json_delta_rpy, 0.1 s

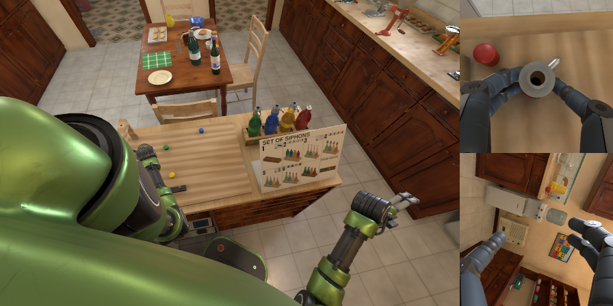R 514 -436 251, 64 -73 -24, 42 7 90, 80, tips 0 -49 146, 12 48 147, -12 48 147. L 292 694 35, -27 54 -80, 89 45 0, 31, tips 0 25 145, 12 -21 147, -12 -26 147. Base. Camera 94 32 885, 47 24 -85, 45 -89 0

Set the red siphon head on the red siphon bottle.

{"left": {"position": {"x": 0.9, "y": -1.7, "z": 2.1}, "grip": 0.12}}
